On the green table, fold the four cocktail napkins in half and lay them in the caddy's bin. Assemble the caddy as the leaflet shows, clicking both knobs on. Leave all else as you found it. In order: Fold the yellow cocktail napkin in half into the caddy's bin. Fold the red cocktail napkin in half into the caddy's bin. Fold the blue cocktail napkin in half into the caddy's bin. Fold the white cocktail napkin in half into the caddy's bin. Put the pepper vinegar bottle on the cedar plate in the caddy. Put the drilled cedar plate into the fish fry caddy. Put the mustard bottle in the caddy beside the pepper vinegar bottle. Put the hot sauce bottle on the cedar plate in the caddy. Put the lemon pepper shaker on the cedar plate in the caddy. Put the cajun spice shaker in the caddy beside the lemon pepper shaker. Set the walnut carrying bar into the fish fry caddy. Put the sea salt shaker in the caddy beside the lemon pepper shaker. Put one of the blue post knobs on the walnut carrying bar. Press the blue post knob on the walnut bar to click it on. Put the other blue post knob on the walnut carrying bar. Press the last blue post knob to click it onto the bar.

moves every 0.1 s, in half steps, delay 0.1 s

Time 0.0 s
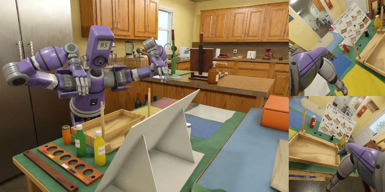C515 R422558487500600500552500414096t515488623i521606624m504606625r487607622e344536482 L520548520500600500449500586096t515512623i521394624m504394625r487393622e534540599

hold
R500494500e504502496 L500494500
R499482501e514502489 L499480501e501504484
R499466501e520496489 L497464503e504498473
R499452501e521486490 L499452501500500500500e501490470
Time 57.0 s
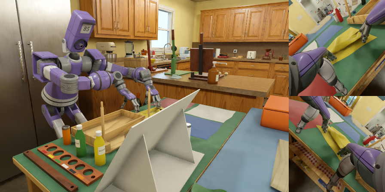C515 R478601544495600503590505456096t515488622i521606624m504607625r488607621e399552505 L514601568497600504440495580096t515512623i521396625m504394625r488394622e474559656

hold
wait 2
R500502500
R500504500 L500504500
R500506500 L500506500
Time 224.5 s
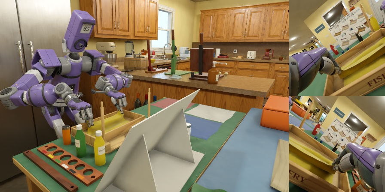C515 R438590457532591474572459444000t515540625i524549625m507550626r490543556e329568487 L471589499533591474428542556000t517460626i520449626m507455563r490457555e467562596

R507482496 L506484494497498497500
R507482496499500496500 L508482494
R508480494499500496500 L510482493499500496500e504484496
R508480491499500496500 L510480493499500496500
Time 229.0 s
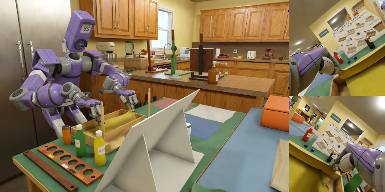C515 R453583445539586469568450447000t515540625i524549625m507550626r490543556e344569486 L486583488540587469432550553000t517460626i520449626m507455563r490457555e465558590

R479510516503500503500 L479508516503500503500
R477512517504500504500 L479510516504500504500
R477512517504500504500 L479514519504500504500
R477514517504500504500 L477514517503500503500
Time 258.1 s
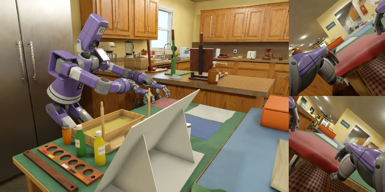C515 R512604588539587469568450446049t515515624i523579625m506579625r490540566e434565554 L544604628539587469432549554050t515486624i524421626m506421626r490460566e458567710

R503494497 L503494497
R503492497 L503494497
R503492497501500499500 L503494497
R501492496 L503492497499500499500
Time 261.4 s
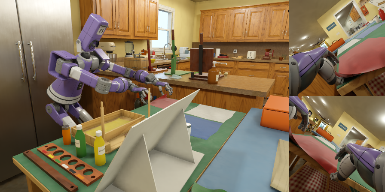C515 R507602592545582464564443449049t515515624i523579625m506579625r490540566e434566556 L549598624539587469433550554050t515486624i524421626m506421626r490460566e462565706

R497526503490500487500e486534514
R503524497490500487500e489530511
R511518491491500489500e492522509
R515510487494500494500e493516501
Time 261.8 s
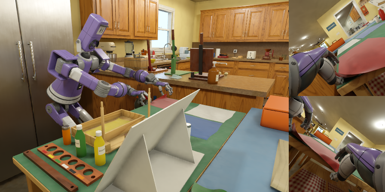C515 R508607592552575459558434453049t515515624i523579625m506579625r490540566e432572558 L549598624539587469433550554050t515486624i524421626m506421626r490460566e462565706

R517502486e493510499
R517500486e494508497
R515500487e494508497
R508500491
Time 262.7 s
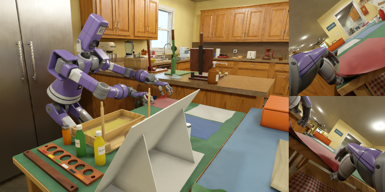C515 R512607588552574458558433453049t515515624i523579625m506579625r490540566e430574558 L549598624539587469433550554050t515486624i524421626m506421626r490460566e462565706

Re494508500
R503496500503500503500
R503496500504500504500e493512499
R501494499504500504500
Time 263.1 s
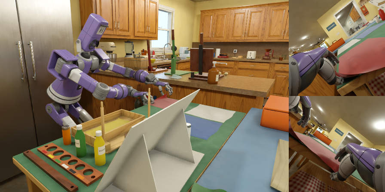C515 R512606588551576460559435452049t515515624i523579625m506579625r490540566e430576558 L549598624539587469433550554050t515486624i524421626m506421626r490460566e462565706

R501494499504500504500
R504490499504500507500
R504490499506498508500
R506488497506498508500
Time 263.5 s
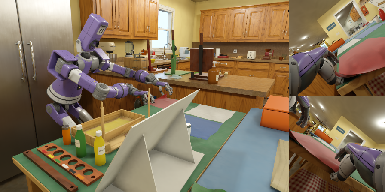C515 R513605588547580462562440450049t515515624i523579625m506579625r490540566e430575557 L549598624539586469433550554050t515486624i524421626m506421626r490460566e462565706

R504488496507500507500
R503488497506500506500
R503488497506500506500
R503488497504500507500
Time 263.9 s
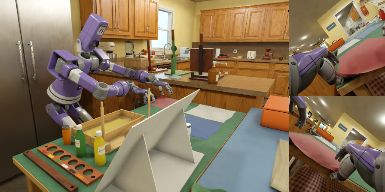C515 R513602588544583466565445448049t515515624i523579625m506579625r490540566e430574556 L549598624539586469433550554050t515486624i524421626m506421626r490460566e462565706

R503488497504500507500
R503486497503500506500
R504486496504500504500
R506488497
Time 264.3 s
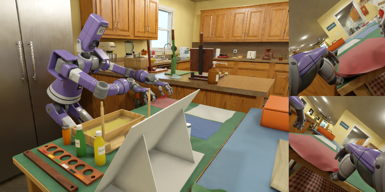C515 R514600587540586469567449447049t515515624i523579625m506579625r490540566e431572555 L549598624539586469433550554050t515486624i524421626m506421626r490460566e462565706

R507492496
R507492496
R507492493
R507496493
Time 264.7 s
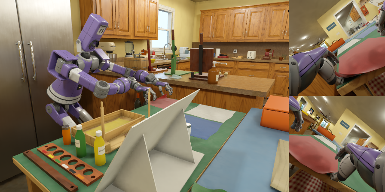C515 R515598586540586469568450446049t515515624i523579625m506579625r490540566e431571555 L549598624539587469433550554050t515486624i524421626m506421626r490460566e462565706

R508498491
R510500493
R508498494
hold
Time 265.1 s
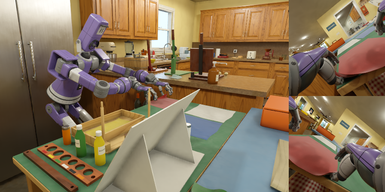C515 R517598585540586469568450446049t515515624i523579625m506579625r490540566e432571555 L549598624539587469433550554050t515486624i524421626m506421626r490460566e462565706

R501500499
hold
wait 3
R499502501501502504500t500502500i500498500m500497500 L500502500501498504500t500497500i500503500m500503500
R499506501504502507500t500504500m500499500r500500499 L499504499504498507500t500495500r500500499e507488496
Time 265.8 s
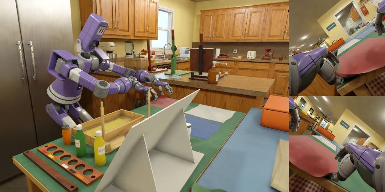C515 R517598584539587469568450446049t515515624i523579625m506579625r490540566e432571555 L549598624539587469432549554049t515485624i524421626m506421626r490460566e462565706

R497506503506500508500t500502500m500499500r500501500 L499506499506500508500t500498500i500502500
R497504500506500508500t500504500i500495500m500496500r500501500 L499504501507500507500t500495500i500506500m500505500
R496504501506500508500t500504500r500500501 L497506503506500508500t500496500m500505500
R497504503506500508500i500495500m500496500 L497504503506500508500t500496500i500506500m500506500
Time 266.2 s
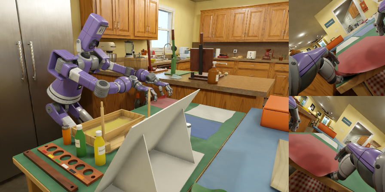C515 R516599585533590473570457444040t516519624i523574625m506575625r490541566e432570555 L548599625534590473429543556038t515480624i524427626m506427626r490460566e464563705

R497504503507500507500t499503500i500495500m500496500 L497504503506500508500t500496500i500505500m500505500r500500501
R497504503507500507500t500503500i500495500m500496500 L499504501507500507500t500496500i500506500m500506500
R497504503506500508500t500503500i500495500m500496500 L496504501507500507500t500496500
R497504503506500508500t500505500i500495500m500496500e504494499 L497504503506500508500t500496500i500506500m500506500
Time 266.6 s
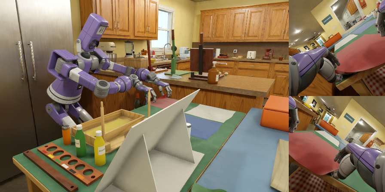C515 R515600586528593477573464442030t515524624i523568625m506570625r490540567e432570556 L548600625528593477427536558026t515475624i524434626m506434626r490460566e465561704

R497504503507500507500t500503500i500495500m500496500 L497504503504500507500t500496500
R496504501506500506500t500503500i500496500m500496500 L497502503504500507500t500496500
R499502501504500504500t500503501m500496501 L499502501504500504500t500499500
Rm500496501 L500500500t500497499i499504499m500503499r500500499
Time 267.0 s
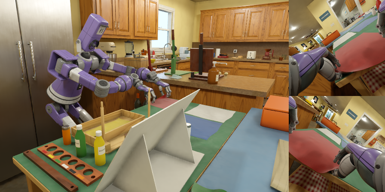C515 R514601586524595481574469441020t515529624i523563625m506565625r490540567e432570555 L547601626524595480425531559018t515471624i524438626m506438626r490460566e466561704

Rt500499500m500500501 L500500500t500498500i500500499m501500500
Rt500505499i500495500m500497499r500500499 Li500499500m500499500
Rt500502500i501500500m500499500
hold
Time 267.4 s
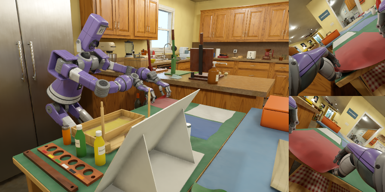C515 R515601586524595481574469440014t515532624i523560626m506562625r490540566e432570555 L547601626524595481425531559016t515469624i524438625m506438625r490460566e466560704

Ri500502500 Lr500500501
hold
Rt500502500i500498500m500497500 Lt500498500i500503500m500503500
R499500501t500506500i500495500m500494500 L499502501t500495500i500505500m500505500
R496502501i500495500 L496502504i500505500m500505500
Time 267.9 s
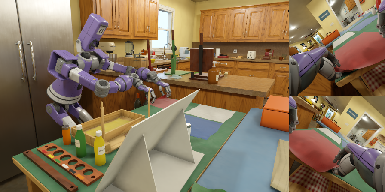C515 R515601586524595481574469440013t515533625i524561625m506561626r490540566e432570555 L547601626524595481425531559014t516468624i524439626m506439626r490460566e466561704

R493502504t500505500i500494500m500494500 L494502506t499496500i500506500m500505500
R493502504t500505500i500494500m500494500 L494502503t499496500i500506500m500505500
Rt500505500i500494500m500494500 L496500501t500496500i500506500m500505500
Rt500505500i500494499m500493499 Lt500495500i500506500m500506500
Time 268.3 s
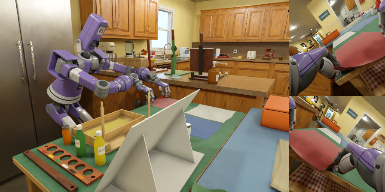C515 R513601587524595481574469441000t515539625i524554626m506553626r490540566e432570555 L546601627524595481425531559002t515463624i524446626m506445626r490460566e465561705

Rt500507500i500493499m500493499 L500500500t500495500i500506499m500506500
Rt500506499i499496499m500497498 Lt500495500i500505498m500506499
R500502500t500509497i498494499m499494497 Lt500493500m500505499
Rt501516495i497491497m499490496r500500497 Lt501495498i499503499m500503498
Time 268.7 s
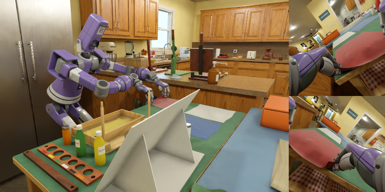C515 R513601587524595481574469441000t515539626i525552626m507552627r490540566e432570555 L546601627524595481425531559000t515461626i525451625m506450627r490460566e465560705

Rt501518494i497489496m499489495 Lt501491497i498505499m500505497r500500498
Rr500500497 Lt501485494i497508497m499509495r500500497
Rr500500497 Lt502483495i497508497m499510496
Lr500500497
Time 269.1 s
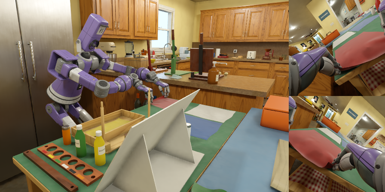C515 R513601587524595481574469440000t515539626i525550626m508550627r490540562e432570555 L546601627524595481425531559000t514461625i525452625m507450626r490460564e465560705

Rr500500497 Lr500500497
Rr500501497
R500500500 L500498500r500500497
R501492499497500500500r500501498 L501490499499500499500
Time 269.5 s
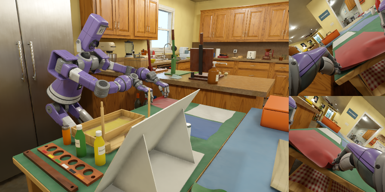C515 R513601587524595481574469441000t515539626i525550626m508550627r490541559e432570555 L546601627524595481425531559000t515460626i525452625m508451627r490460561e465560705

R503480497496500499500r500501498 L504480499r500499497
R507466496496500496500 L508468497499500496500r500499497
R510458493497500494500r500501499 L511460494497502494500
R515452490496500493500r500501499 L513454490496502493500r500499498
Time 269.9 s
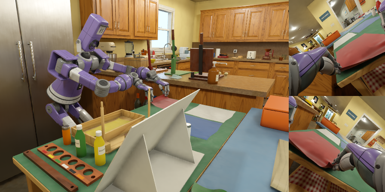C515 R514596586526594479574467441000t515539626i525549625m508550627r490542556e433568555 L547596626526594479426533559000t515460626i525452625m508451627r490459557e466559705

R521450484494500494500e511470494 L518450487494500494500
R523452483494500494500e511468494 L521452484494500494500r500498499
R522458480496500496500e508472494 L523458483496500496500
R518468484497500494500 L518468484497500494500
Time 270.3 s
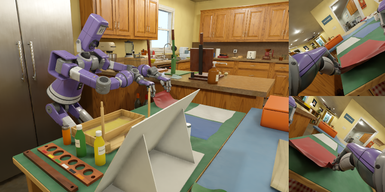C515 R518586583530592475572462443000t515539626i525549625m508550627r490543556e435562554 L551586623530592476428538558000t515460626i525452625m508451627r490457556e468557702

R515478487 L514478489
R510490493499500499500 L508490494
L503496497499500499500
hold
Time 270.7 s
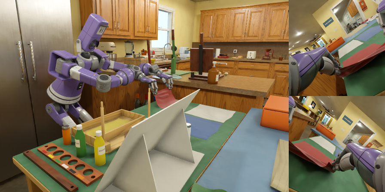C515 R521582581531591474572460443000t515539626i525549625m508550627r490543556e436560554 L553582621531592475429540557000t515460626i525452625m508451627r490457556e469557700

L500500500
hold
hold
R500498500 L500498500
R504490496499500499500 L504490496
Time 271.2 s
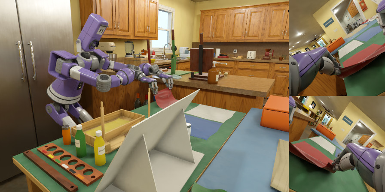C515 R521582581531591474572459443000t515539626i525549625m508550627r490543556e436560554 L553582621532591474429541557000t515460626i525452625m508451627r490457556e469557700

R508478491 L510478493499500499500
R511472489499500499500 L514472491
R513470490500500497500 L514468491499500499500
R513470490499500496500 L514468491497498497500
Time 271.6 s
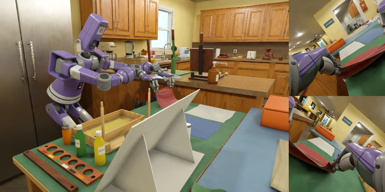C515 R524577579533591474571458443000t515539626i525549625m508550627r490543556e436558554 L556577619532591474429542557000t515460626i525452625m508451627r490457556e471555698

R511468489 L514466489
R513464487497500497500 L515464487499500496500e513482484
R514462486497500497500 L517460489499500496500
R517456486497500497500 L518454487
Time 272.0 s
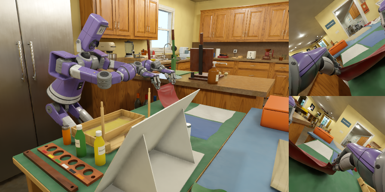C515 R526570577534590472570456444000t515539626i525549625m508550627r490543556e437554553 L559570617535590472430545556000t515460626i525452625m508451627r490457556e473552695

R518452484499500496500e506470497 L520450486497500497500
R520448483499500496500e507464499 L522446480497500497500
R521444479497500497500e506460497 L524444479497500497500
R521438479e504448496 L525436477
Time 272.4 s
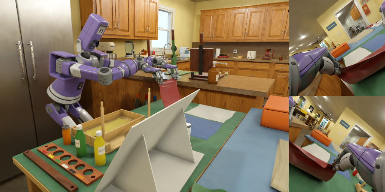C515 R530559573536588471569453445000t515539626i525549625m508550627r490543556e439547553 L564559613536589471431547555000t515460626i525452625m508451627r490457556e476548689

R520436477499498496500e507444496 L522434480499500496500
R513432479499498496500e501452493 L510430484497498494500
R504432479497498497500e496460487 L494430486497496494500
R483430475496496496500e491472472 L470430482497494494500
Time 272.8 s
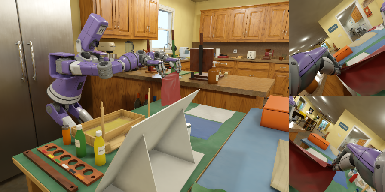C515 R533546568538587470569451446000t515539626i525549625m508550627r490543556e439537552 L566545610539587470431549553000t515460626i525452625m508451627r490457556e479542683

R464430465497494494500e481478448 L450432471497494494500
R449440455497494494500 L436444462496494496500
R442454451496494496500m497491496 L430460457497494497500
R440470447497492497500 L429474455497492497500
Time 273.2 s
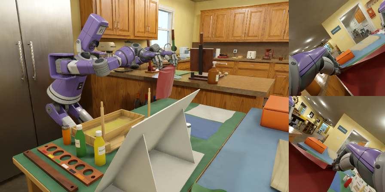C515 R524533560543585469569447451000t515539626i525549625m508550627r490543556e434534539 L554533603543585469431553549000t515460626i525452625m508451627r490457556e479539684

R439482442499492499500 L428484451499492499500
R437490438500492500500 L425490445500492500500
R436492437500492500500i497493497e441508425 L425490443500492500500e507490470
R434494435500492500500e436506428 L425492443500492500500
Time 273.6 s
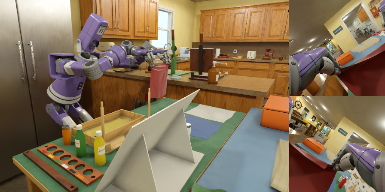C515 R511530548546584471571446455000t514539626i525549625m506549627r490543556e423536524 L539530592546584471428554544000t515460626i525452625m508451627r490457556e480539680

R434496435500492500500e433512434 L426496444501492499500
R440498438500492500500e437522447 L429498447501492499500
R444498440500494500500 L433498448500494500500
R449498441500494500500 L437498450500494500500
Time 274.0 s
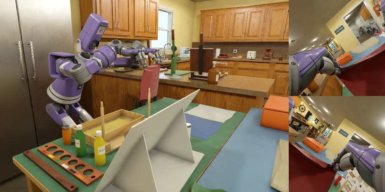C515 R499529535548583474573445459000t514539626i525549625m506549627r490543556e410540512 L524529581548584474427555540000t515460626i525452625m508451627r490457556e481537671

R452500444499494501500 L442502451501494501500
R456500448500494500500 L447500454500494500500
R459500451500496500500 L452500455500496500500
R461500454501496501500 L454500458501496501500e498486453
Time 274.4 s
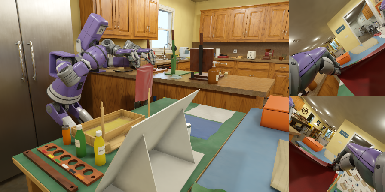C515 R489529524549583475575445463000t514539626i525549625m506549627r490543556e396542504 L513529571549584475425555537000t515460626i525452625m508451627r490457556e481536660

R464500456501496501500 L459500462501496501500
R467500459500496500500 L462500465500496500500
R470500462500496500500e445496482 L466500466500496500500
R474500466500496500500 L470500468
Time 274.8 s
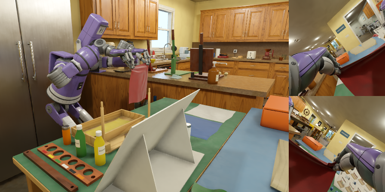C515 R482529516550584477576445465000t514539626i525549625m506549627r490543556e385542500 L504529564549584477424555535000t515460626i525452625m508451627r490457556e480534651

R476500468 L473500470500496500500
R479500470500498500500 L473500473
R480500472500496500500 L474500475
R481500473 L477500475500498500500
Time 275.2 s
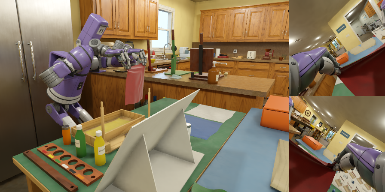C515 R478529510550584478577445467000t514539626i525549625m506549627r490543556e377542499 L499529558550584478423555534000t515460626i525452625m508451627r490457556e478533643

R483500475 L481500479
R490500485 L487500487500498500500
L494500494
R500500500
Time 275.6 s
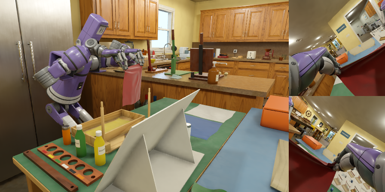C515 R475529506551584479577445467000t514539626i525549625m506549627r490543556e373542498 L496529555550584478423554532000t515460626i525452625m508451627r490457556e477532639

hold
hold
hold
B500497495
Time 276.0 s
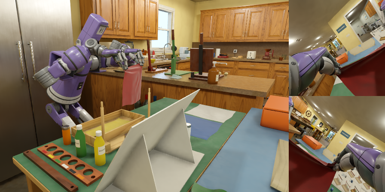C515 R475529506551584478577445467000t514539626i525549625m506549627r490543556e373542498 L496529555550584478423554532000t515460626i525452625m508451627r490457556e477532639

B501490483
R499500499500498500500 B502482468
B503474456
B503469447
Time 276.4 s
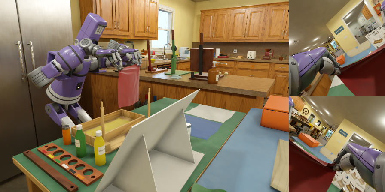C515 R464529492549584475574445462000t514539626i525549625m506549627r490543556e361542492 L488529539548584474425554538000t515460626i525452625m508451627r490457556e476532624

B502468444
B502469446
B502474454
B502480465
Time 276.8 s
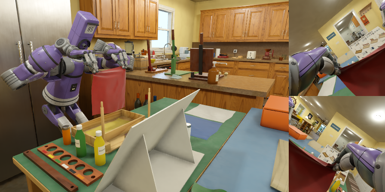C515 R437529467545584468567445451000t514539626i525549625m506549627r490543556e335542482 L468529509544584468432554549000t515460626i525452625m508451627r490457556e469532595

R501500501 B501490481
L503500506500500500500
hold
hold
